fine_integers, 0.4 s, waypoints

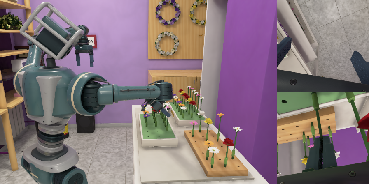R 556 -337 171, 41 -58 -70, 81 58 -1, 4. L 372 165 465, 0 0 -100, 0 100 0, 110. Base. Camera -521 -838 639, 80 54 -26, 55 -83 0
55588,-33743,17060,10892,21348,-4678,353,37230,16479,46478,-7,31404,-12,11000,0,0,0

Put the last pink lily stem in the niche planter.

55559,-33833,16367,10912,21384,-4651,2243,37352,16406,46456,-7,31415,-1,11000,18,15,0
